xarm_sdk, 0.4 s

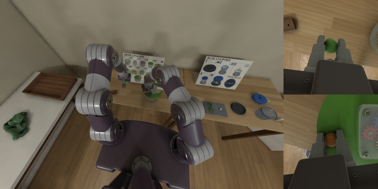R 487 68 120, 14 8 -99, 52 -85 0, 22. L 498 248 206, 27 4 -96, 5 -100 -3, 24. Base. Camera 9 15 871, 50 10 -86, 20 -98 0
right.set_servo_cartesian([487.1, 67.8, 120.0, 179.7, -9.4, 31.6])
right.set_gripper_position(197)
left.set_servo_cartesian([497.6, 248.0, 205.9, -178.4, -15.9, 2.3])
left.set_gripper_position(215)
base.move(0.0, 0.0, 0.0)

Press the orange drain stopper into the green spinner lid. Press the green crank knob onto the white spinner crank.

right.set_servo_cartesian([487.5, 67.6, 119.0, 179.8, -9.3, 31.5])
right.set_gripper_position(359)
left.set_servo_cartesian([497.1, 247.8, 206.3, -178.4, -16.0, 2.3])
left.set_gripper_position(0)
